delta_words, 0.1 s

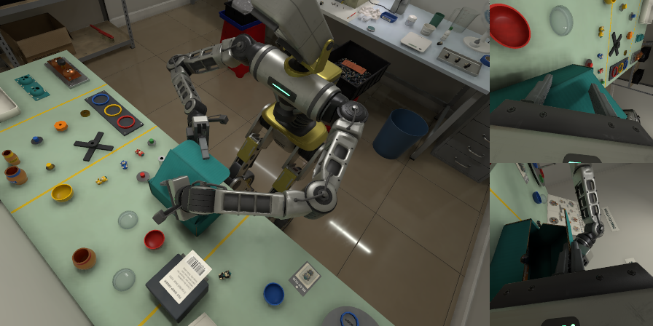R -35 659 498, 24 -1 -97, 1 -100 1, 2. L -135 731 396, -51 75 43, -32 -62 71, 70. Base. Camera 833, 10 80 59, 99 -13 0

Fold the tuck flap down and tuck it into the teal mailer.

R left 2 down 10 near 3 tipnear 9 tipleft 7 close 2 L up 1 away 1 tipaway 0 close 1 B500500500
